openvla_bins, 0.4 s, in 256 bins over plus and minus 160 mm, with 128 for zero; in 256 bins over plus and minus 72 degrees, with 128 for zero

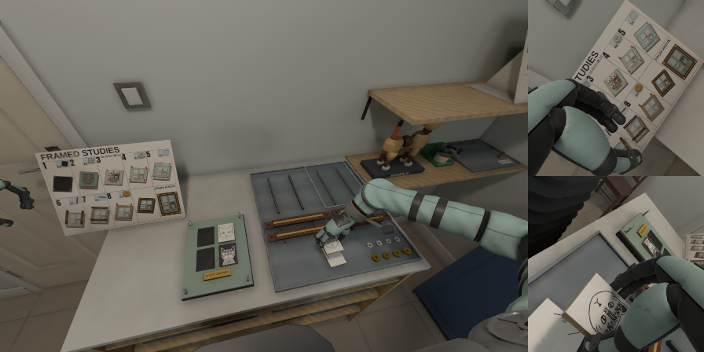R 207 201 627, 0 73 69, -97 17 -17, 51, tips 13 8 105, 20 72 106, 6 72 105. L -527 79 431, -1 73 69, -5 69 -73, 30, tips 12 -18 104, 17 -61 105, 4 -61 105. Base. Head -12 42. Camera 668, 0 -72 -69

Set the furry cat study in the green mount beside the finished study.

51 131 124 128 129 130 115 128 128 128 128 128 128 128 128 128 128 128 128 128 128 128 97 128 128 128 128 128 128 128 128 128 128 128 128 128 128
